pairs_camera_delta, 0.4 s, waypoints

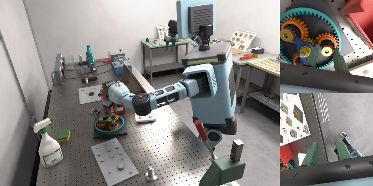R 242 -354 1676, -11 83 54, 94 -9 32, 41. L -185 141 1392, 5 89 46, 65 -38 66, 35. Base. Camera 833, -5 -89 -46

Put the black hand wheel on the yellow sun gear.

R: position x=+0 y=+0 z=+0 | L: position x=-10 y=-31 z=-41 rotation rx=-2.2 ry=-12.1 rz=-8.6 grip=+40 | base forward=+0 left=+0 turn_left=+0.0
